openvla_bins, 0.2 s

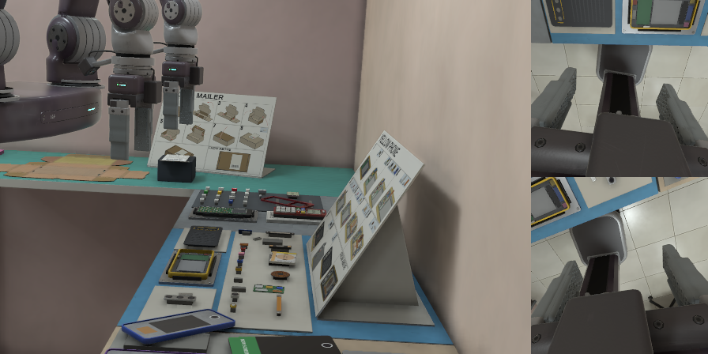R -225 -49 1190, -5 98 19, -19 18 -97, 94. L -181 -117 1477, -5 98 19, -19 17 -97, 94. Base. Camera 455, 5 -98 -19

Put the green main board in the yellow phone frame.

129 129 127 128 128 128 255 129 128 127 128 128 128 255 147 84 128
